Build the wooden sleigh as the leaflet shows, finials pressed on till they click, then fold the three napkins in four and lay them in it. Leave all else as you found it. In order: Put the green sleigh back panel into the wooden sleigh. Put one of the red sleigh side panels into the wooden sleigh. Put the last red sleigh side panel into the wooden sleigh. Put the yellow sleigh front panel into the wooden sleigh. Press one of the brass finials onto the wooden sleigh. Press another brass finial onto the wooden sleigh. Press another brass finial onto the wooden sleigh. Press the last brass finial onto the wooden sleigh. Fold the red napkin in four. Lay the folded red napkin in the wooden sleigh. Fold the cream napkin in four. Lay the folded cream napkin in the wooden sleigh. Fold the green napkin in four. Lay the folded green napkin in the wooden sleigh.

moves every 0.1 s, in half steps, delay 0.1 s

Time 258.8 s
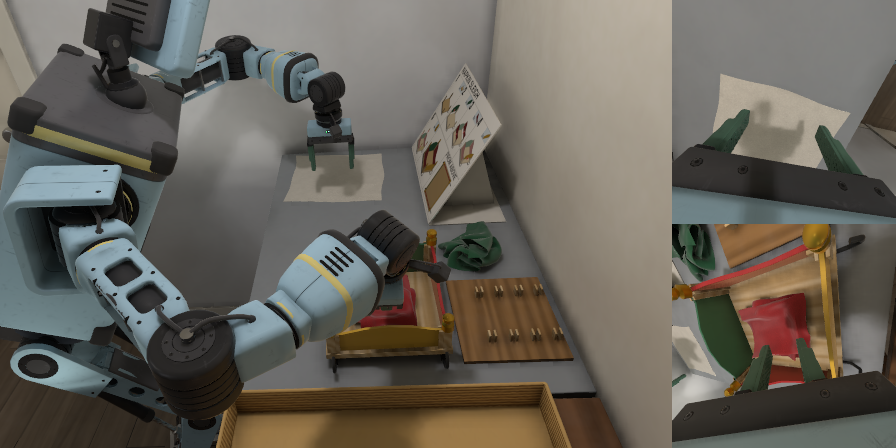C535 R508657424501592539499539408040e451612351 L484666554500600500400500501090e422602599

R493458524469500500504
R493464533469500500500e543468547
R492472537469500500504e543466553
R492476537472500500500
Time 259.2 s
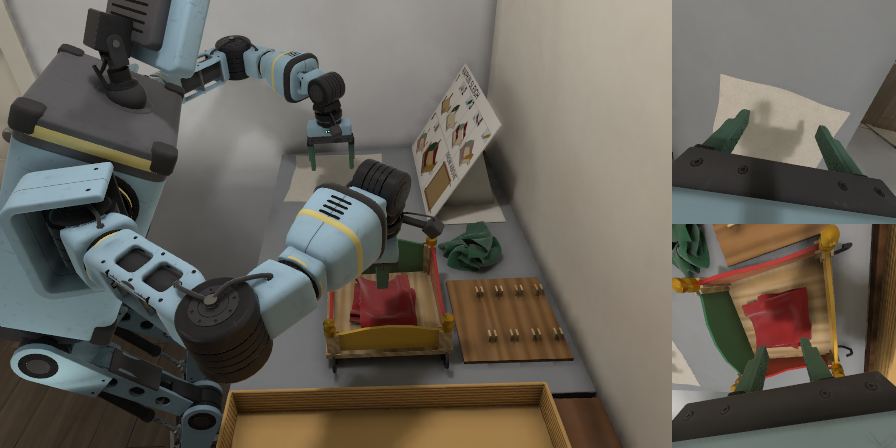C535 R507649429500598517499517402048e460605361 L484666554500600500400500501090e422602599

R492480534476500502500
R495486526482500502500
R497492514489500500500
hold
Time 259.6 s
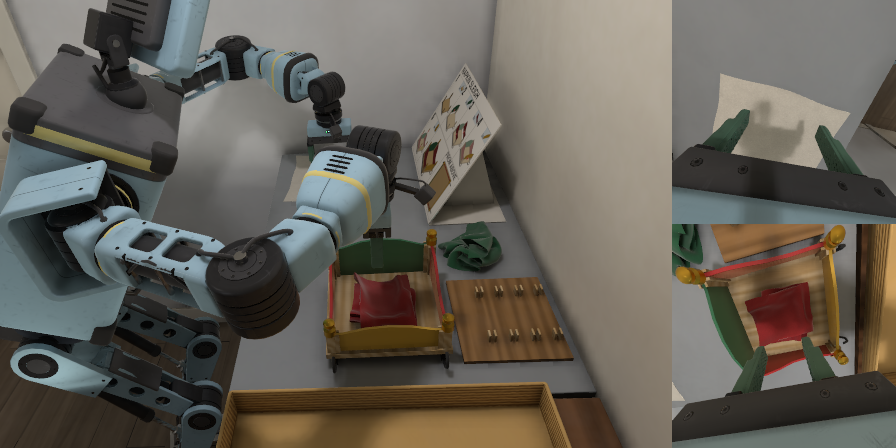C535 R505645436500600501498501400048e466601370 L484666554500600500400500501090e422602599

R499500501500500500503
hold
hold
hold
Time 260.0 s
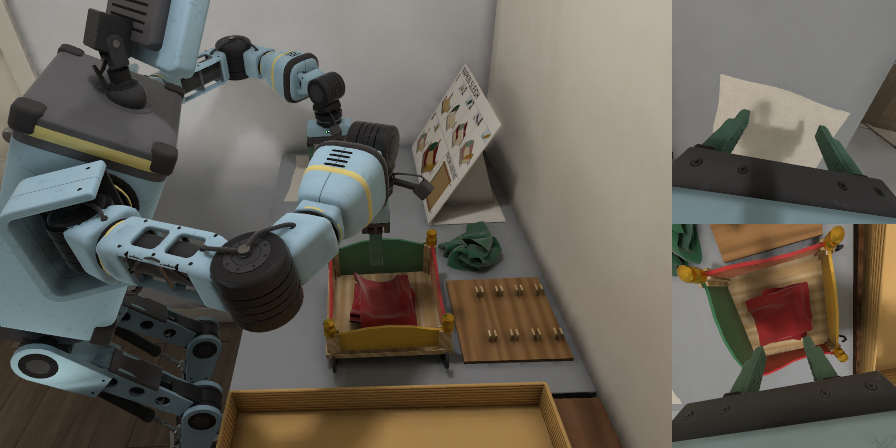C535 R505645436500600500498500400051e466601370 L484666554500600500400500501090e422602599

hold
L499510499500502500504
L497520500500504500512
L494534500501506501500
L494544500500506500507
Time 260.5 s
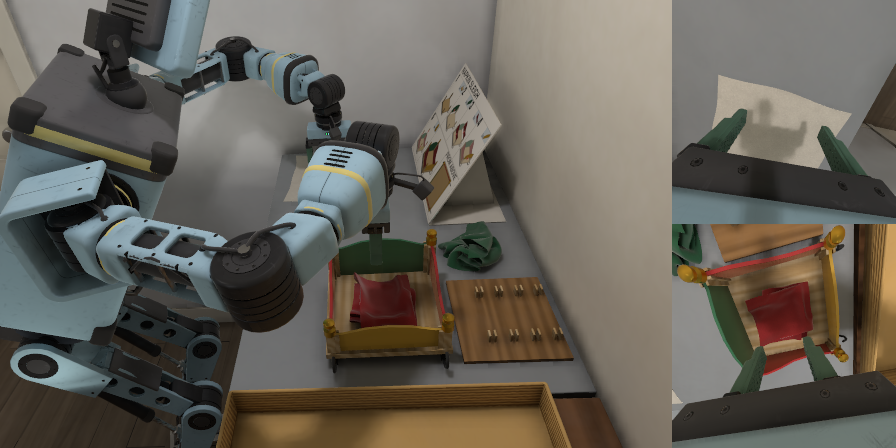C535 R505645436500600500498500400051e466601370 L484668554500600500400500503102e422604599

L496554499500506500500
L496554499500506500500
L496554499e503518497
L497550500500502500500
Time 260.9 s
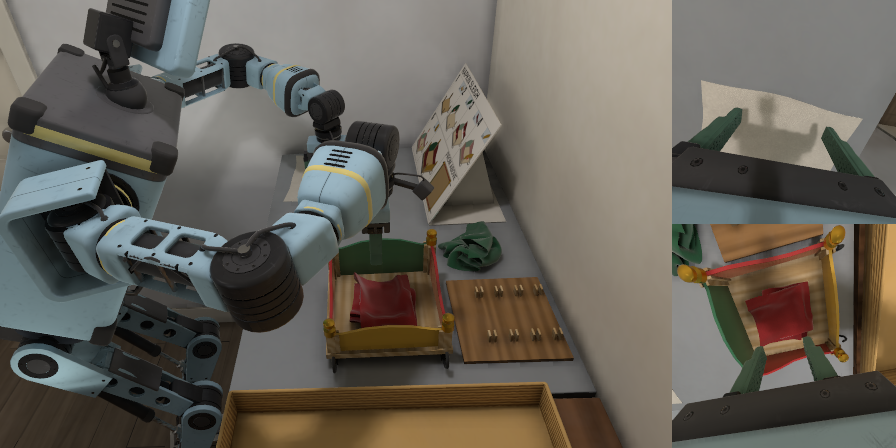C535 R505645436500600500498500400051e466601370 L483680553500600500400500507109e423609599

L500538500
L500528500
L500512500
hold
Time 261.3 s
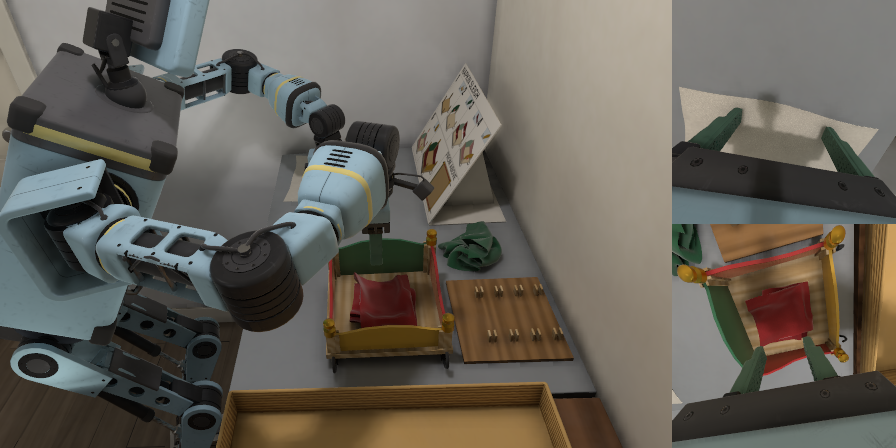C535 R505645436500600500498500400051e466601370 L483687553500600500400500508109e424611598

hold
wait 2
L500502500
L500504500
L500506500
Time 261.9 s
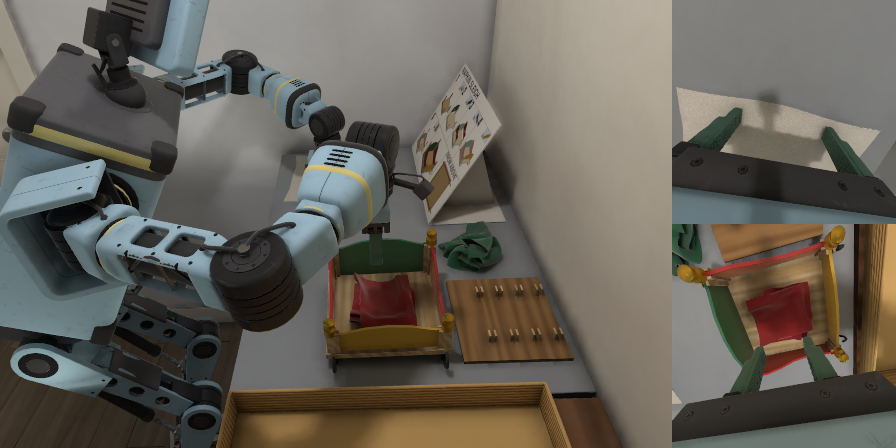C535 R505645436500600500498500400051e466601370 L482687553500600500400500508109e423612598

L500506500
L500506500
L501504496
L500504489
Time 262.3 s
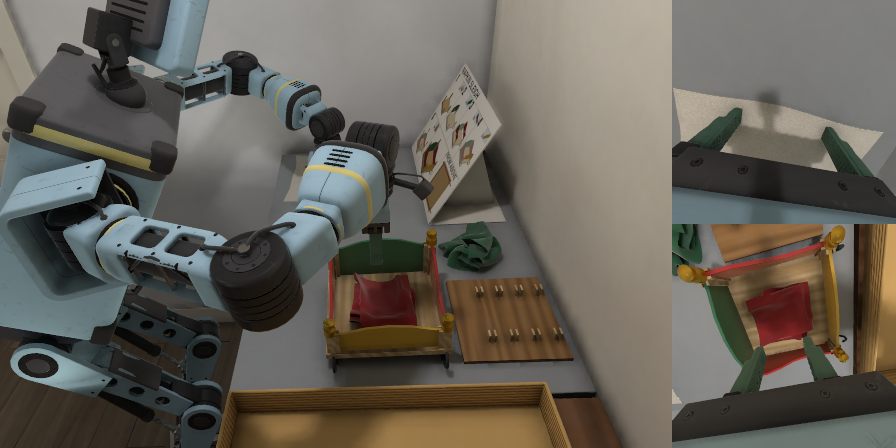C535 R505645436500600500498500400051e466601370 L482688553500600500400500508109e424612598

L500504477
L500504466
L501504456
L499504452
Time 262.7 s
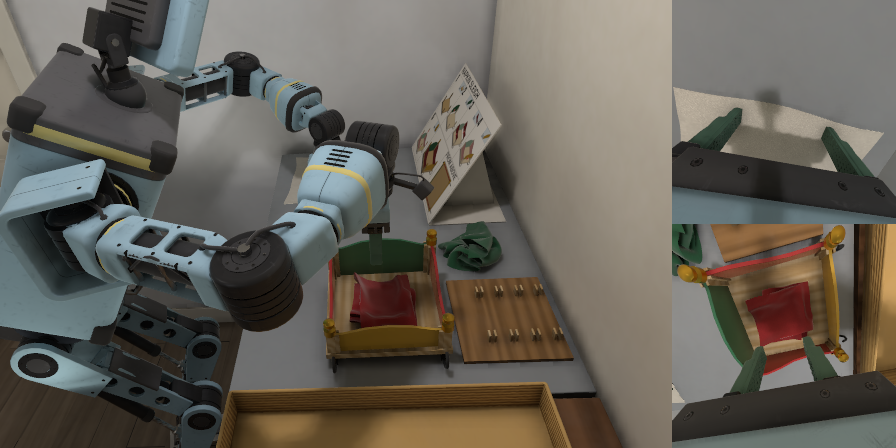C535 R505645436500600500498500400051e466601370 L483688548500600500400500508109e426613595

L499506449499498501500
L499504452
L498504451
L499504449501500501500
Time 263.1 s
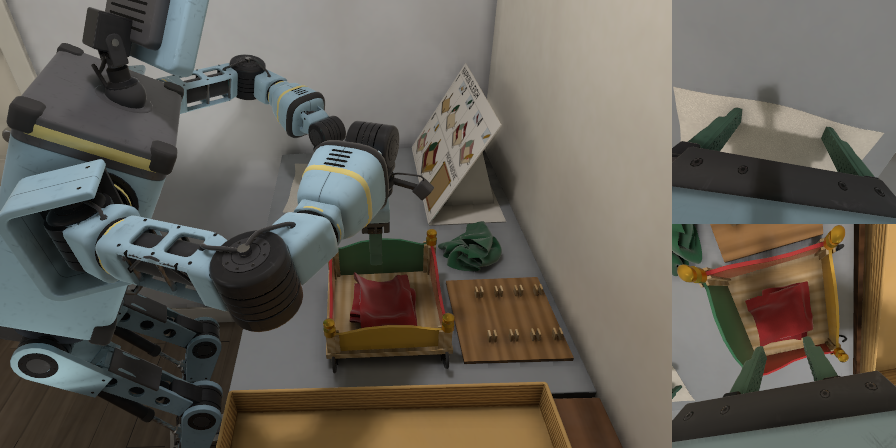C535 R505645436500600500498500400051e466601370 L483688538500600500400500506109e431614590

L499504449
L501504450
L501504450499498501500
L501504450
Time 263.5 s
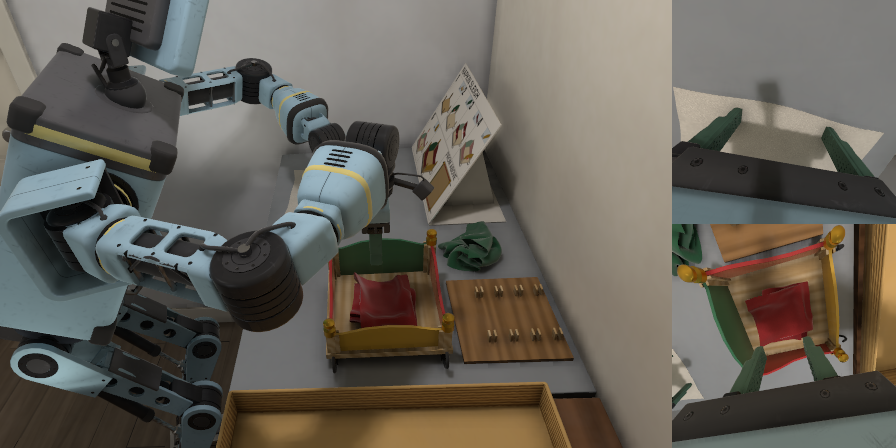C535 R505645436500600500498500400051e466601370 L483688528500600500400500506109e436615584

L498504451
L498504451501500501500
L501506450501498501500
L501506450
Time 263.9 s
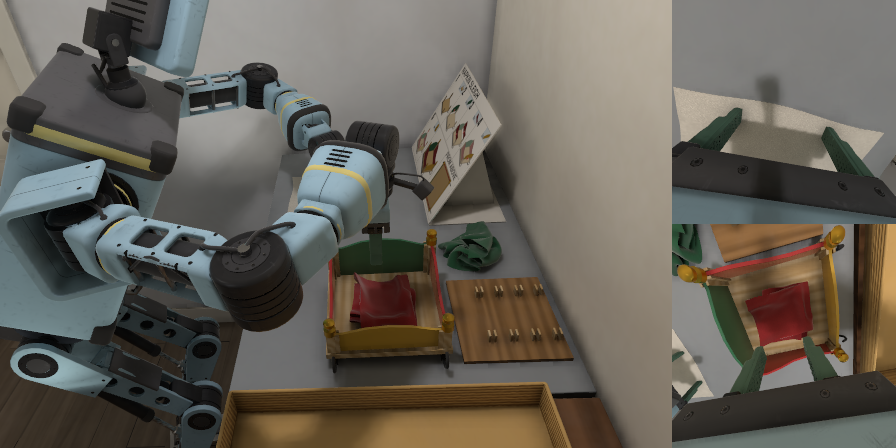C535 R505645436500600500498500400051e466601370 L484688518500600501400500505109e440616577

L499504449
L498504451
L501504450499498501500
L501504450
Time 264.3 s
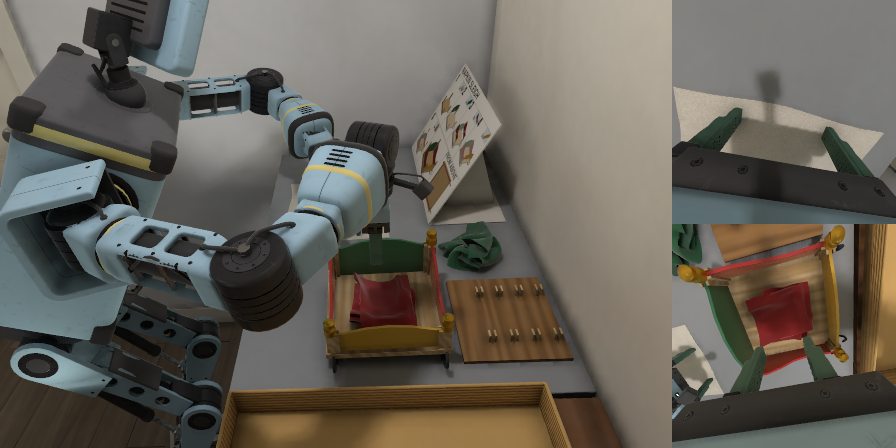C535 R505645436500600500498500400051e466601370 L484688507500600500400500504109e444617570

L499504452
L498504451501500501500
L499504449
L499504449
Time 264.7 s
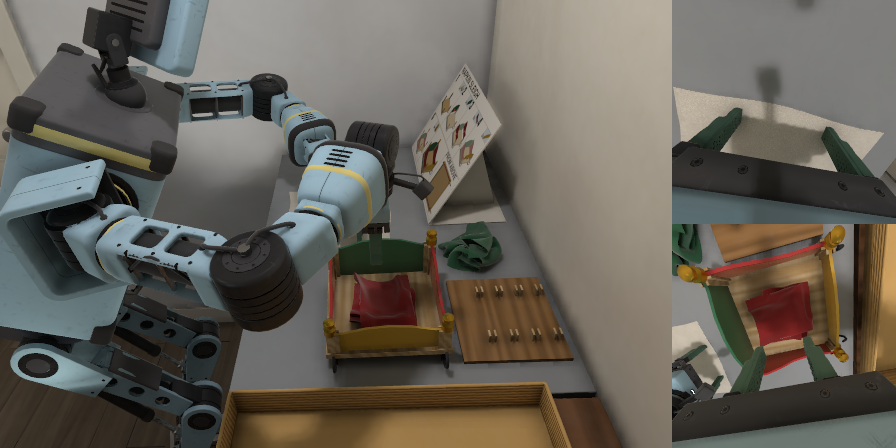C535 R505645436500600500498500400051e466601370 L484688497500600501400500503109e447618562

L499504452499498501500
L501504453
L501504462
L498504470
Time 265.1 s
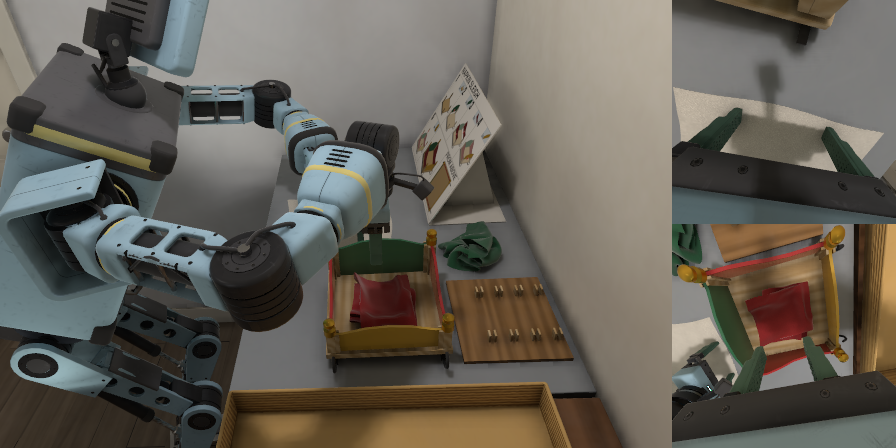C535 R505645436500600500498500400051e466601370 L484688488500600500400500502109e449620554

L498504482
L498504490
hold
hold
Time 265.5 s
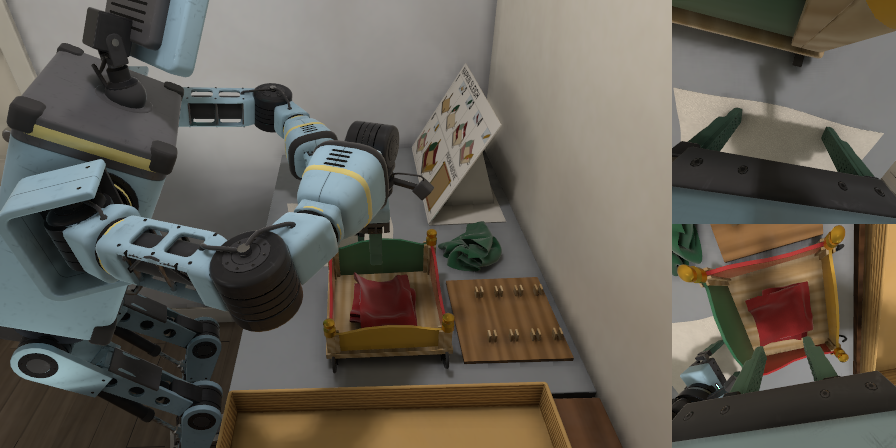C535 R505645436500600500498500400051e466601370 L484688484500600500400500502109e450620552

hold
R499500507500506500500 L500496500
R496500518500514500500 L499486501
R493498533500522500500 L500470506
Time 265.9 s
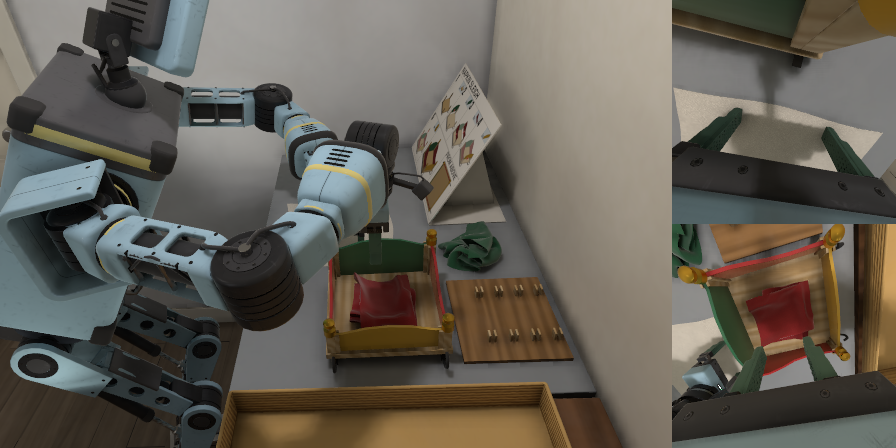C535 R504645438500600500493500400051e466601371 L484687485500600500400500502109e450619552

R491496541500530500500 L500460511500500500495
R491496547500534500500 L499462524
R489498548500536500500 L501468537501498501490
R488498550500536500500 L501476542
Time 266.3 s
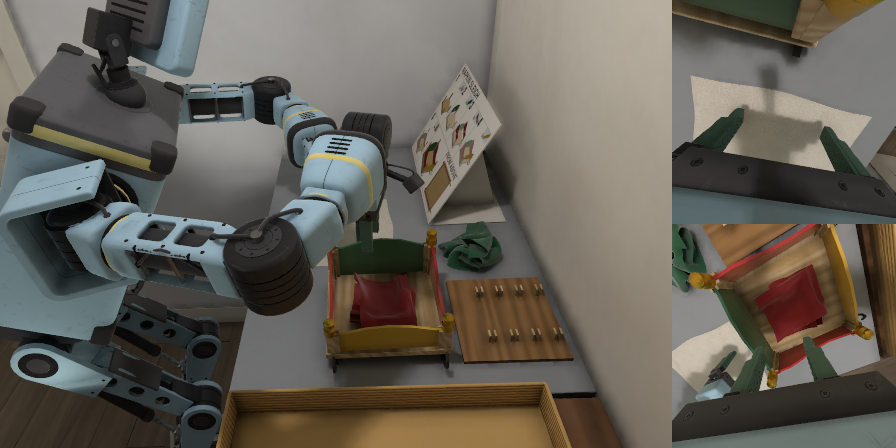C535 R502644447500600500470500405051e470600378 L484679489500600500400500501098e449615557

R488498550500538500500 L501480548500500500493
R487500548500538500500 L499484550e488486541
R485502547500536500497 L502484549500500500494e488482538
R482504544500536500500 L501484548
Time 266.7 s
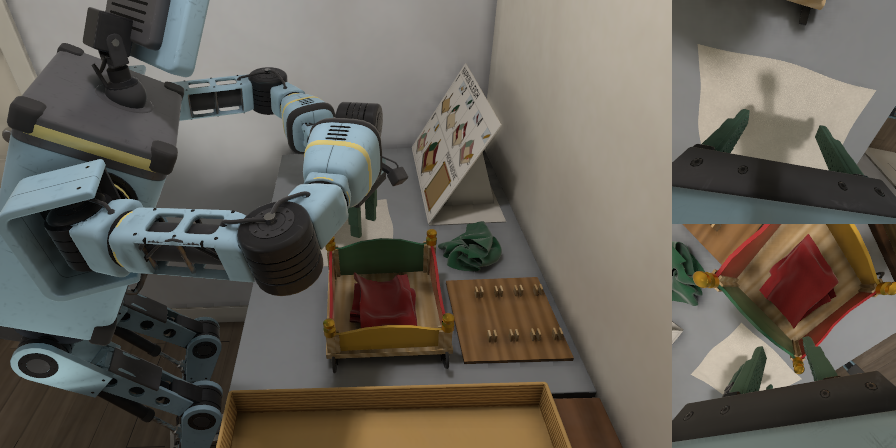C535 R499644458500600500445500417048e473600385 L485676500500600500400500501085e446612566

R482506541500538500500 L501484548500500500494
R479508541500538500500e507490530 L501484548
R479510541500536500500e508492532 L501484548500500500493
R479508541500536500500 L501484551
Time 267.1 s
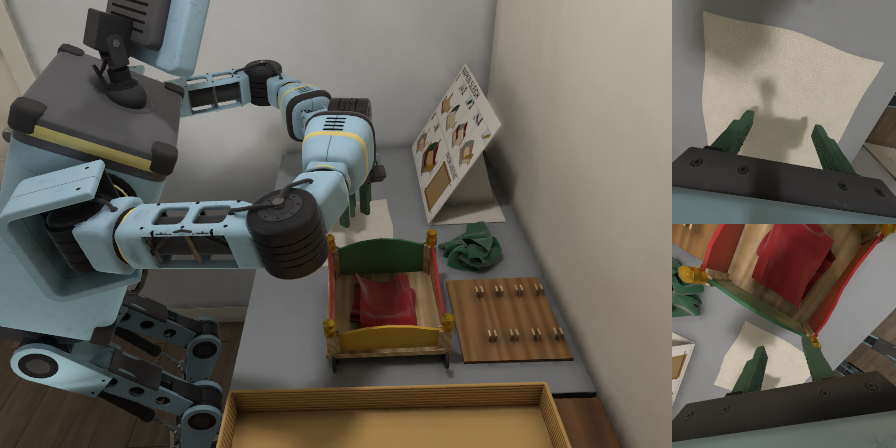C535 R495646466500600500424500435048e474598392 L485672510500600500400500501072e443610574

R481508543500538500497 L501486551501500501494
R482510541500538500500 L501492551
R481508540500536500497 L501496551500500500493
R479510541500536500500 L501500551
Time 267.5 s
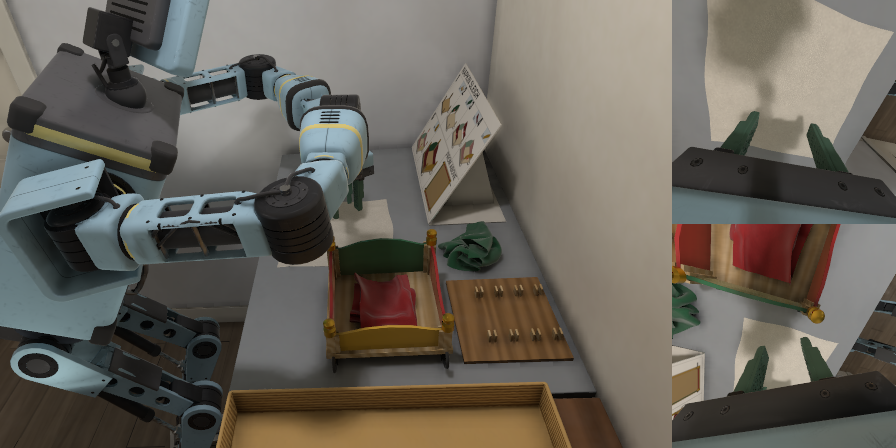C535 R491648475500600500409500459044e476599400 L485670521500600500400500501059e438609582

R481518540500536500500 L501504551500500500493
R481544531499536499500 L501506551e479496527
R482568524499534499500 L501506551500500500495
R480578520501530499500 L502506549
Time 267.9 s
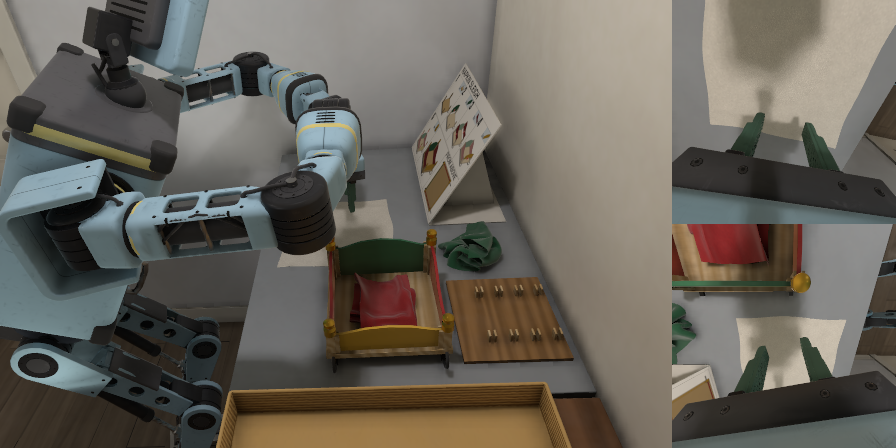C535 R487657482500600499401500484044e477602406 L485671532500600500400500501047e433609588

R482574516501528499500 L501506545500500500497
R486558512500522500500 L500504534
R492540509500514500500 L500502523
R497520503 L500502511
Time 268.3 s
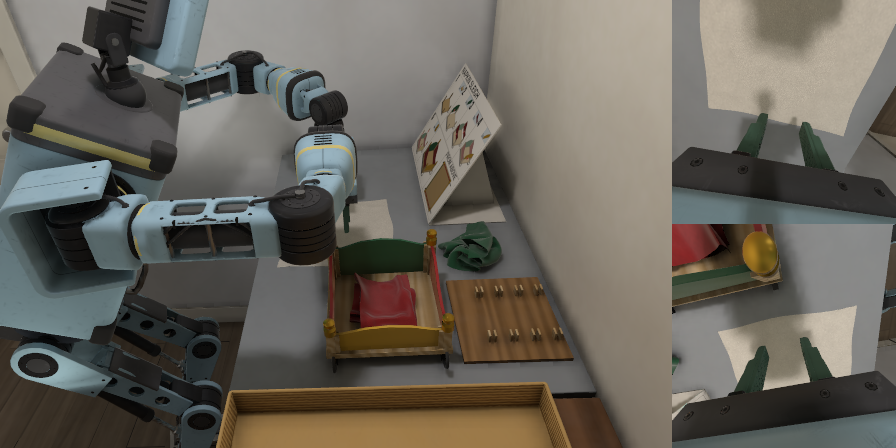C535 R484669485500600499400500500044e477609408 L485672540500600500400500502044e429610593

R500506500
L500500500
hold
R500502500 L500502500
R499510499 L500508500
R499522499500502500500 L500518500
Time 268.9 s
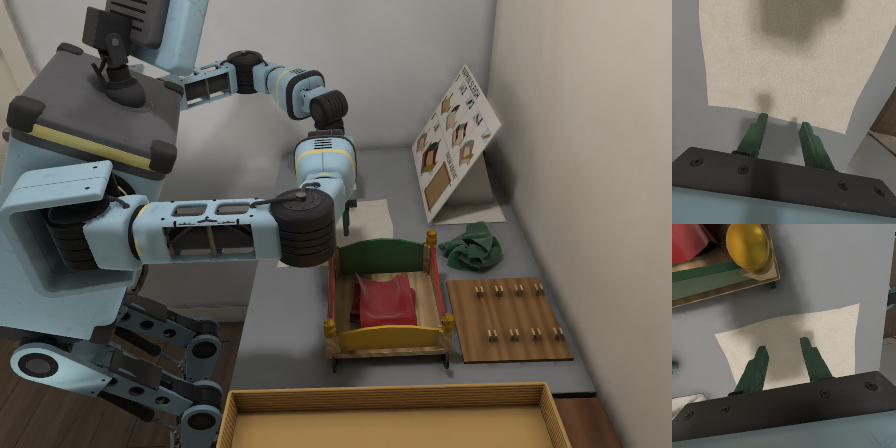C535 R484670485500600500400500501044e477610408 L485672541500600500400500501044e429610593

R497536497 L500532503
R497548497 L500542503
R497554497501500501500 L500548503499500501500
R499552499 L500546500e503514497
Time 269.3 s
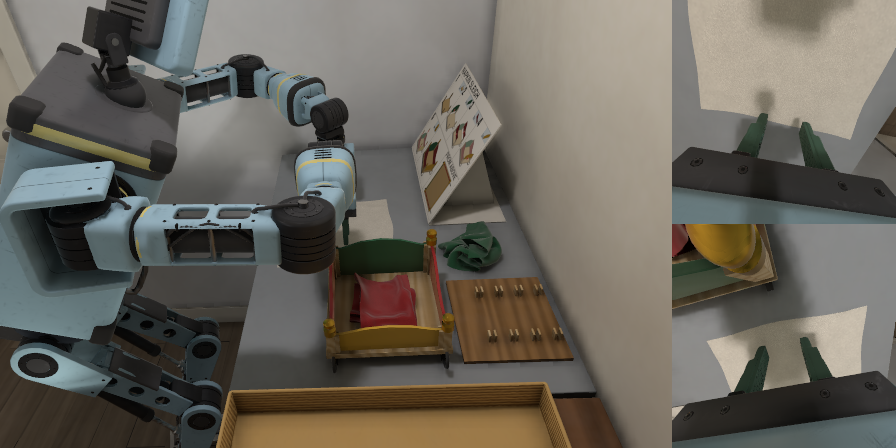C535 R483679485500600500400500502044e477615408 L485679541500600500400500501044e429615592

R500542500e499518501 L500538500e501510499
R500528500e500504506 L500524500
R500512500e500500503 L500512500
hold
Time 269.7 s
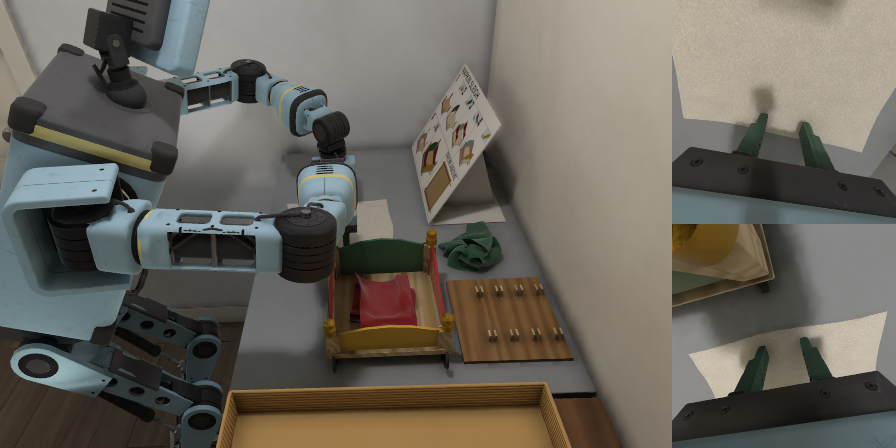C535 R483687485500600500400499502044e477618409 L485687541499600500400499501044e429616592

hold
hold
R500502500 L500500500
R500504500 L500504500
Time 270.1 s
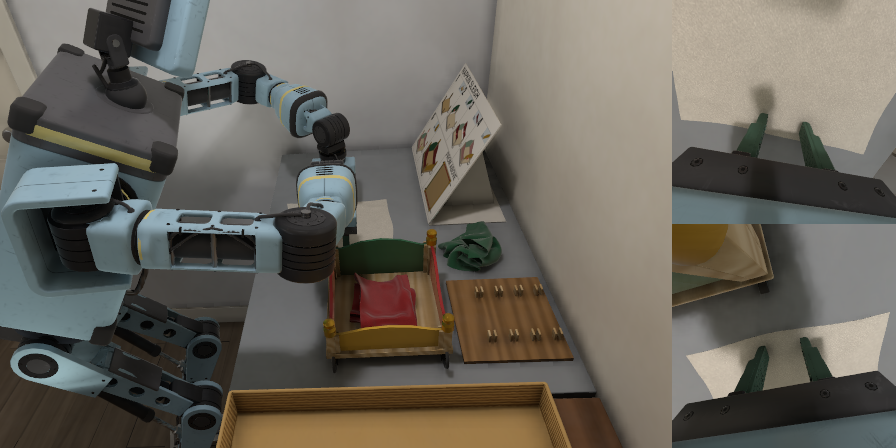C535 R483687485500600500400500502044e476618409 L485687541499600500400499502044e429616592

R500506500 L500506500
R500506500 L500508500
R500506500 L500506500
R500506500 L500506500
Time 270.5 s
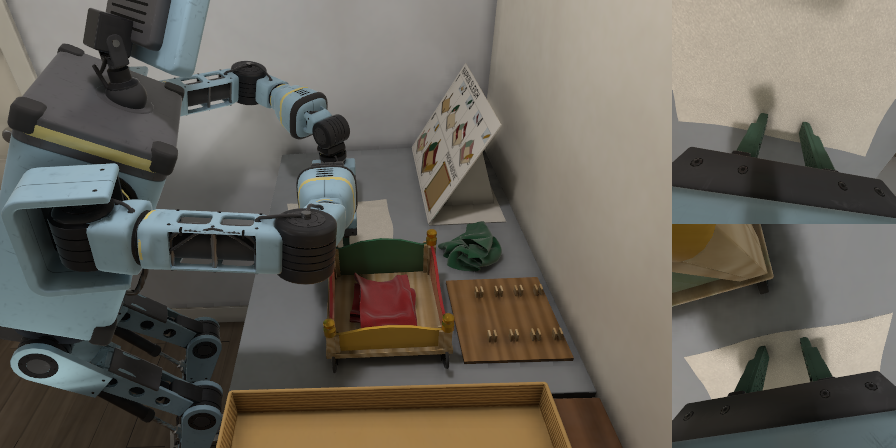C535 R483688485500600500400500502044e476619409 L485688541499600500400499502044e430617592

R500508500 L500506500
L500508500
R500508500500500500490 L500510500500500500493
R500506500500500500490 L500508500
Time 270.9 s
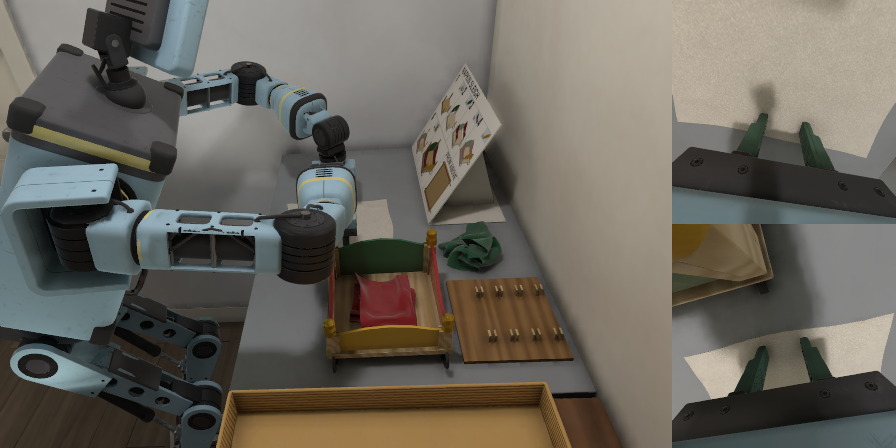C535 R483688485500600500400500502039e476619409 L485688541500600500400500501037e429617592

L499508501499500501497
hold
hold
hold
R500508500499500501493 L497506500501500501492
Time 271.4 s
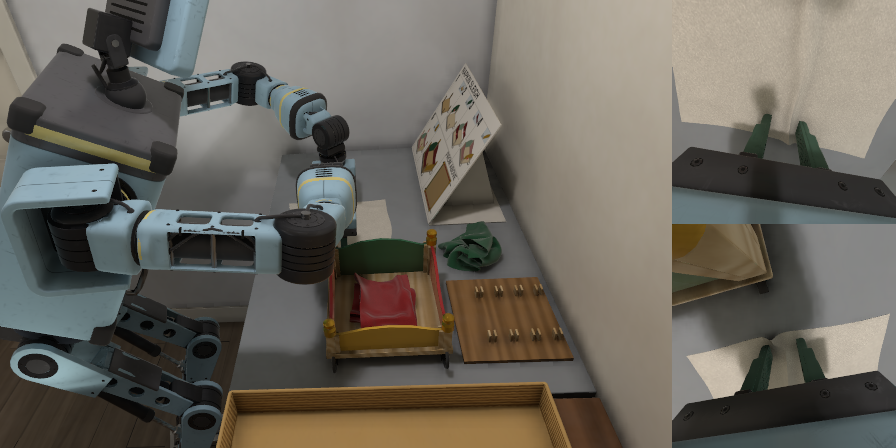C535 R483688485500600500400500502034e476619409 L485688541500600499400500501034e429618592

hold
R500506500 L499508501500502503503
hold
R500506500500500500492 L499508501499500501493
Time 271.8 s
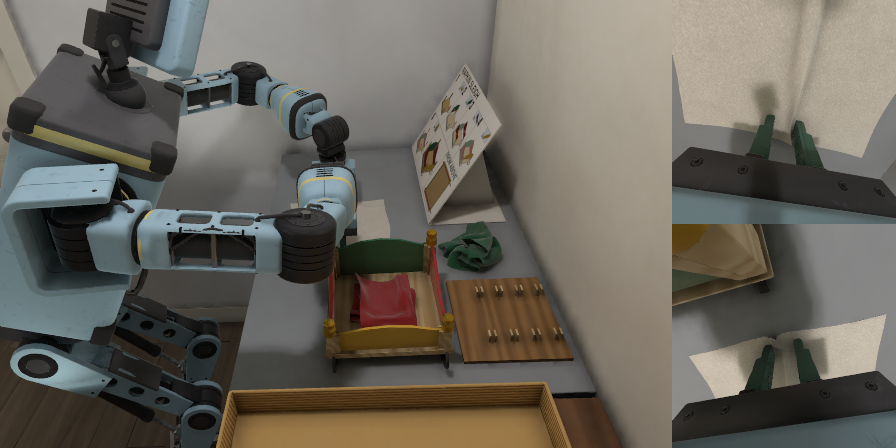C535 R483688485500600500400500502027e476619409 L485688541500600500400500502026e430618592

hold
hold
R499508499
R499506499501500501493 L497506500501500501492
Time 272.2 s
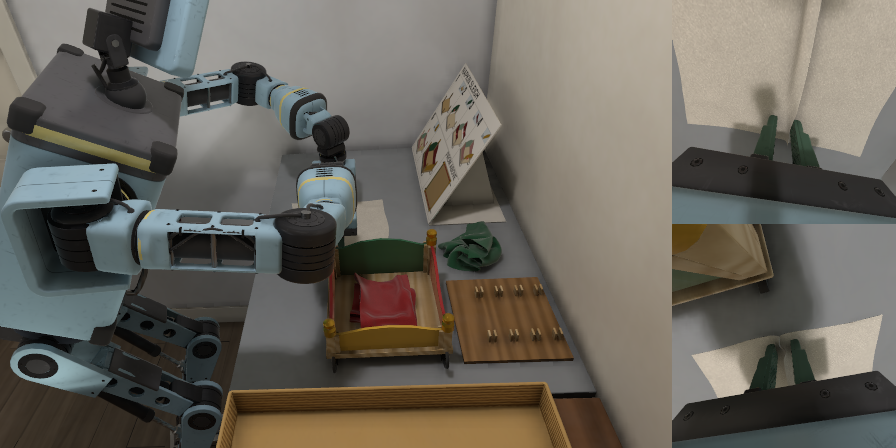C535 R483688485500600500400500502020e476619409 L485688541500600499400500502020e429618592

L497508500
hold
R500508500
R500508500499500501495 L499508501499500501495
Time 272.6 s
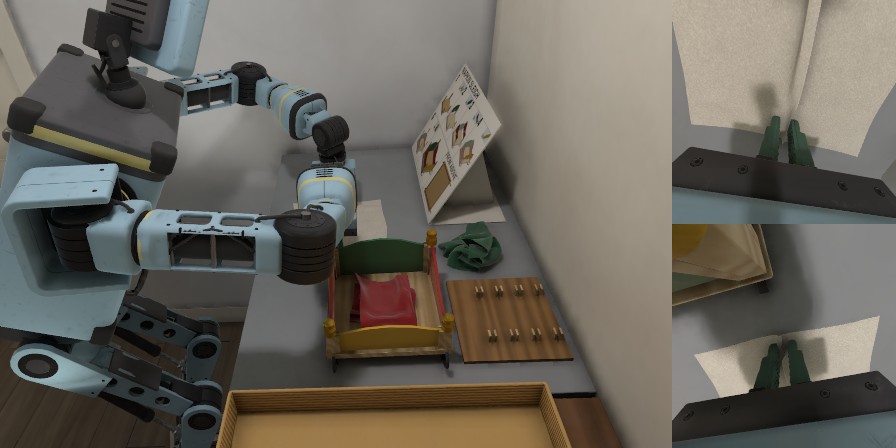C535 R483688485500600501400500502013e476619409 L485688541500600500400500502012e429618592

hold
L499508501500500503503
R499506499500500500500
R499506499500500500495 L499508501500500500495
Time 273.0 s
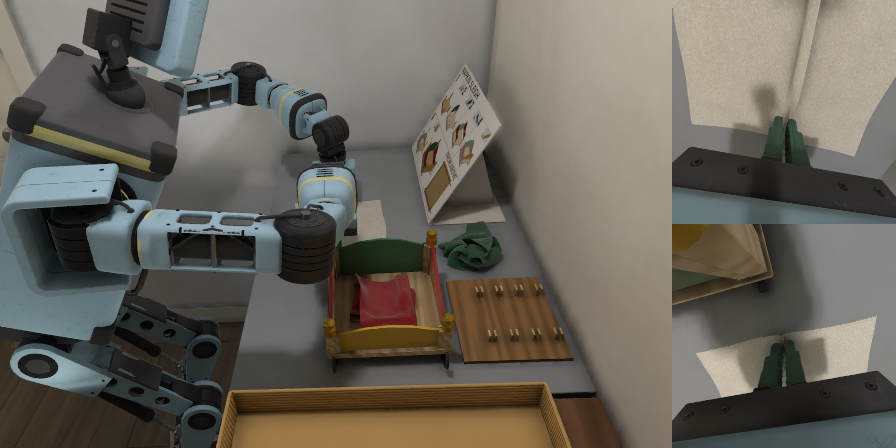C535 R483688485500600500400500502007e476619409 L485688541500600500400500502007e430618592

hold
R500508497 L499506501
hold
hold
L499508501
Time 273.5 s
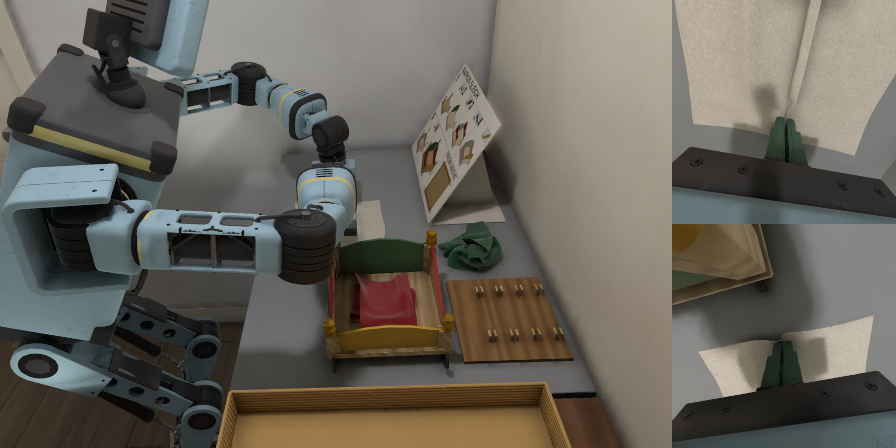C535 R483688485500600501400500502002e476619409 L485688541500600499400500502002e429618592

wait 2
R503500497 L500500503
R504490499 L503490503
R507474498497500500500 L506474503501498501500
R510460498 L509460503
R514456497 L513456501
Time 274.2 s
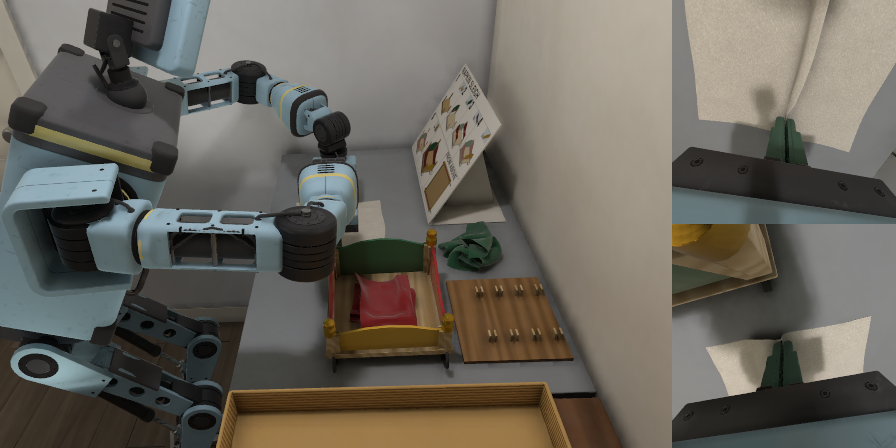C535 R484683485500600500400500502002e477616409 L486684541500600500400500501002e430616592

R520458497 L520456500501500501500
R525458497 L525458500
R530460498 L530460501
R530460498 L530460501
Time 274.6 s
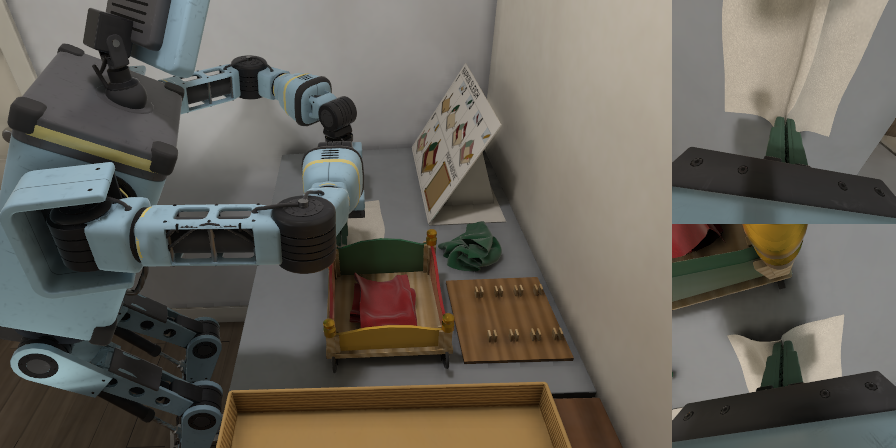C535 R489674484500600500400500502002e477612408 L491674541499600500400499501002e432612589

R530462498 L531460500e514476483
R530462501 L531462500e515476481
R531462500 L531464500e518480479
R531464500 L533464501
